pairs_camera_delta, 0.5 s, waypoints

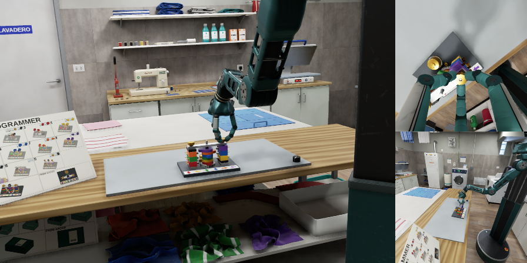R 94 25 1348, 5 97 24, 50 18 -85, 18, tips 0 -19 152, 15 8 152, -14 8 151. Base. Camera 473, -5 -97 -23

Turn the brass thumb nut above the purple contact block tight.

position x=+0 y=-2 z=+0 rotation rx=+0.7 ry=+7.6 rz=+1.6 grip=-14 thumb thumb_x=+0 thumb_y=+26 thumb_z=-15 index index_x=-29 index_y=-18 index_z=-22 middle middle_x=+27 middle_y=-17 middle_z=-21 | base forward=+0 left=+0 turn_left=+0.0
